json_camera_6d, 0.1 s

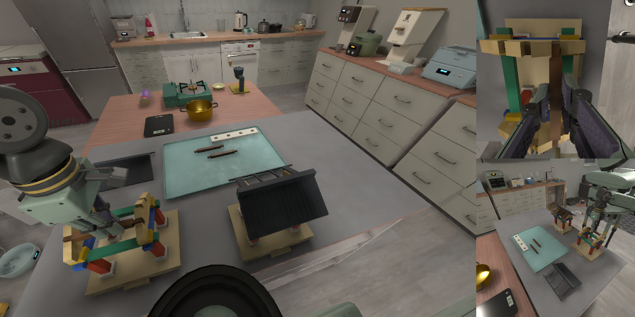R -259 133 342, -1 72 70, 29 67 -69, 13. Base. Camera 1337, 0 -72 -70
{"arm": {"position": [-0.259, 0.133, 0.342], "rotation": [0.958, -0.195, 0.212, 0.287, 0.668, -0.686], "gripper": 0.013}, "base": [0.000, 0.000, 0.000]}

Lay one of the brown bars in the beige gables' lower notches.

{"arm": {"position": [-0.259, 0.137, 0.344], "rotation": [0.958, -0.195, 0.212, 0.287, 0.668, -0.686], "gripper": 0.007}, "base": [0.000, 0.000, 0.000]}
